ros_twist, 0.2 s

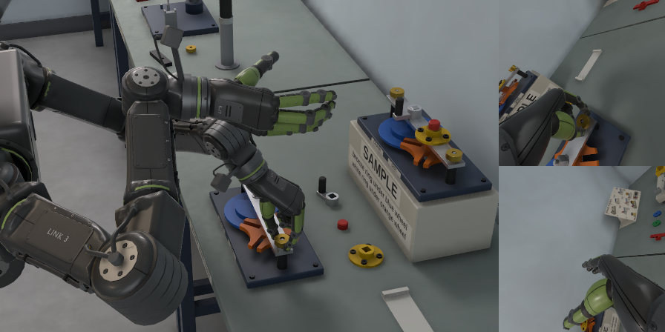R 489 -225 482, 90 44 4, 43 -87 -21, 96, tips 15 -12 123, 21 106 124, 4 106 125, -13 107 122, -28 104 102. L 508 -88 82, 0 0 -100, -87 50 0, 4, tips 0 -33 125, 28 -60 125, 6 -44 70, -10 -42 62, -22 -41 56. Base. Camera 143 -1241 1027, 22 81 -54, 96 -26 -1

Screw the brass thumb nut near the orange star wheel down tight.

right_twist: {linear: {x: 0.000, y: 0.000, z: 0.000}, angular: {x: 0.00, y: 0.00, z: 0.00}}
right_gripper: {position: 0.096}
right_thumb: {thumb_x: 0.000, thumb_y: 0.000, thumb_z: 0.000}
right_index: {index_x: 0.000, index_y: 0.000, index_z: 0.000}
right_middle: {middle_x: 0.000, middle_y: 0.000, middle_z: 0.000}
right_ring: {ring_x: 0.000, ring_y: 0.000, ring_z: 0.000}
right_little: {little_x: 0.000, little_y: 0.000, little_z: 0.000}
left_twist: {linear: {x: 0.000, y: 0.000, z: 0.000}, angular: {x: 0.00, y: 0.00, z: 0.00}}
left_gripper: {position: 0.004}
left_thumb: {thumb_x: -0.032, thumb_y: 0.045, thumb_z: 0.003}
left_index: {index_x: 0.029, index_y: -0.041, index_z: 0.009}
left_middle: {middle_x: 0.000, middle_y: 0.000, middle_z: 0.000}
left_ring: {ring_x: 0.000, ring_y: 0.000, ring_z: 0.000}
left_little: {little_x: 0.000, little_y: 0.000, little_z: 0.000}
cmd_vel: {linear: {x: 0.000, y: 0.000}, angular: {z: 0.00}}
